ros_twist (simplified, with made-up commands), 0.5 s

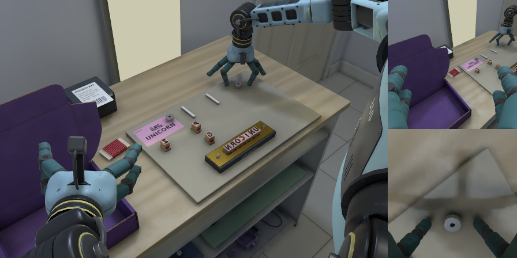R 476 -529 30, 0 0 -100, -87 -50 0, 112, tips 19 -92 115, 19 89 117, -19 37 131, -19 -38 131. L 466 164 319, 54 -77 -34, -83 -54 -12, 112, tips 19 66 131, 19 -66 131, -19 -66 131, -19 66 131. Base. Camera 172 415 720, 32 -65 -68, -89 -45 1

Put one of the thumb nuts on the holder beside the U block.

right_twist: {linear: {x: 0.000, y: 0.000, z: -0.002}, angular: {x: 0.00, y: 0.00, z: 0.00}}
right_gripper: {position: 0.111}
right_thumb: {thumb_x: 0.000, thumb_y: 0.000, thumb_z: 0.000}
right_index: {index_x: 0.000, index_y: 0.002, index_z: -0.002}
right_middle: {middle_x: 0.000, middle_y: -0.016, middle_z: 0.002}
right_ring: {ring_x: 0.000, ring_y: 0.016, ring_z: 0.002}
left_twist: {linear: {x: 0.000, y: 0.000, z: 0.000}, angular: {x: 0.00, y: 0.00, z: 0.00}}
left_gripper: {position: 0.112}
left_thumb: {thumb_x: 0.000, thumb_y: 0.000, thumb_z: 0.000}
left_index: {index_x: 0.000, index_y: 0.000, index_z: 0.000}
left_middle: {middle_x: 0.000, middle_y: 0.000, middle_z: 0.000}
left_ring: {ring_x: 0.000, ring_y: 0.000, ring_z: 0.000}
cmd_vel: {linear: {x: 0.000, y: 0.000}, angular: {z: 0.000}}
